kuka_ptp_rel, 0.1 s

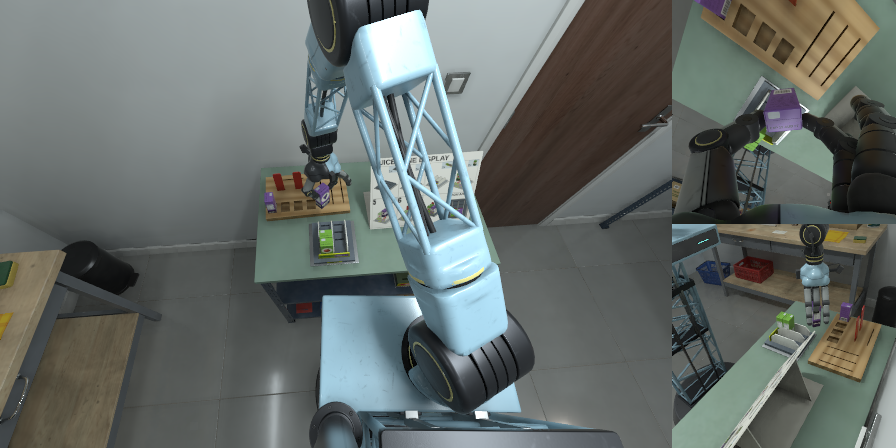R joints -27 45 -3 111 5 24 71, 624 255 221, 2 0 -100, 62 -78 1, 41, tips 0 -33 175, 30 95 176, 0 31 177, -30 95 176. Torso joints 796. Base. Camera 6 204 1070, 49 0 -87, 1 -100 0

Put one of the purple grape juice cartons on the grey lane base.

PTP_REL {A1 -1.27, A2 -0.27, A3 -1.79, A4 2.52, A5 3.45, A6 -1.50, A7 5.22}
GRIP(26.6)
